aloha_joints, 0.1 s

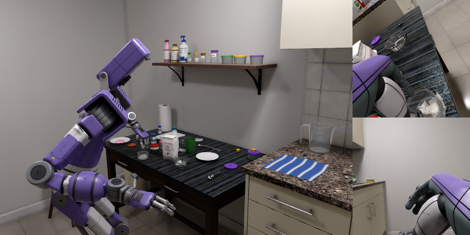R joints -28 23 32 128 -45 -29 128, 321 -489 151, 81 -13 -58, 24 -82 52, 35, tips 15 22 124, 24 72 125, 6 72 125, -10 40 66. L joints -28 39 51 115 92 -69 -63, 229 432 73, 0 1 -100, -76 64 0, 14, tips 15 -26 125, 15 -67 126, 7 -44 74, -10 -40 66. Torso joints 425. Base. Camera 249 -1396 710, 11 97 -23, 99 -12 -2
[-0.493, 0.677, 0.884, 2.009, 1.598, -1.208, -1.098, 0.15, 0.015, -0.026, 0.125, 0.015, -0.067, 0.126, 0.007, -0.044, 0.074, -0.010, -0.040, 0.066, -0.488, 0.403, 0.560, 2.242, -0.794, -0.502, 2.227, 0.37, 0.015, 0.022, 0.124, 0.024, 0.072, 0.125, 0.006, 0.072, 0.125, -0.010, 0.040, 0.066, 0.425, 0.000, 0.000, 0.000]

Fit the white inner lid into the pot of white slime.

[-0.502, 0.681, 0.907, 2.024, 1.609, -1.222, -1.083, 0.10, 0.015, -0.029, 0.125, 0.015, -0.065, 0.126, 0.006, -0.043, 0.074, -0.010, -0.040, 0.067, -0.488, 0.403, 0.560, 2.242, -0.794, -0.502, 2.227, 0.37, 0.015, 0.022, 0.124, 0.024, 0.072, 0.125, 0.006, 0.072, 0.125, -0.010, 0.040, 0.065, 0.425, 0.000, 0.000, 0.000]
